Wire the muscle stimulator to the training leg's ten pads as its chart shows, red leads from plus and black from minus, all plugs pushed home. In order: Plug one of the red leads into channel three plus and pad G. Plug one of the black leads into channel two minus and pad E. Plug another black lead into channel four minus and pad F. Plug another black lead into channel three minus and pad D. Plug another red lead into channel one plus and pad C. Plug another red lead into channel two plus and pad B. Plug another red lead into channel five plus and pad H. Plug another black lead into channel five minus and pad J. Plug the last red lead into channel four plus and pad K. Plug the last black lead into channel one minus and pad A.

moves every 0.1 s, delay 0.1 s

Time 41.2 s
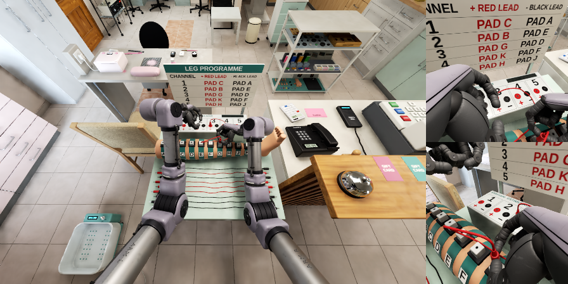C560 R507649341447578467456509590000t516535609i522555610m505545563r488543555l472540550e537631258 L484624349558580483495483402008t515470608i522437609m505457574r489460566l473463559e464624265 E500560

Rt503515492i499485489
R500501499t504518490i499483487
R500502498t504520489i499481486
R499504498t504521488i499481485
R500506498 L500500500
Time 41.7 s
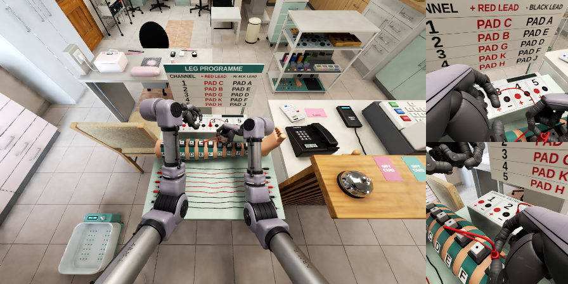C560 R507649341447578467457509590000t515535609i522555610m505545563r488543555l472540551e537632258 L484624349558580483495483402008t515470608i522437609m505457574r489460566l473463559e464624265 E500560

R500507498
R500507498
R500507498
R500508497
R500510497499500499500
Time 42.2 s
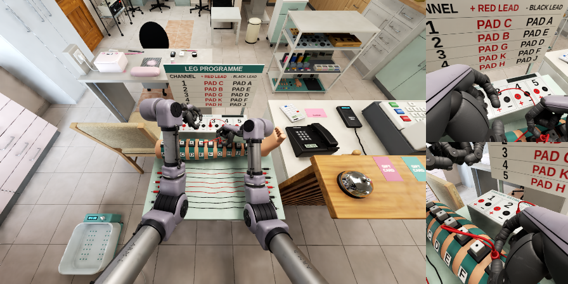C560 R507650340447578467457508590000t515535609i522556609m505545563r488543555l472540551e537632257 L484624349558580483495483402008t515470608i522437609m505457574r489460566l473463559e464624265 E500560

R500511497
R500511496
hold
hold
R500506497t502511495i499489494
